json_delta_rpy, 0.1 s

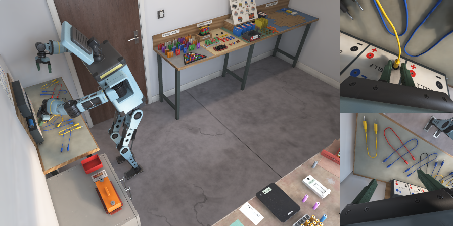R 421 -571 232, 19 16 -97, -62 78 0, 110. L 603 -116 55, 55 -17 -82, -2 98 -22, 23. Base. Camera 435 1616 1432, -37 -63 -68, -85 52 -2

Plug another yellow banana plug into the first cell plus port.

{"left": {"position": {"x": -4.2, "y": 0.8, "z": 4.4}}}
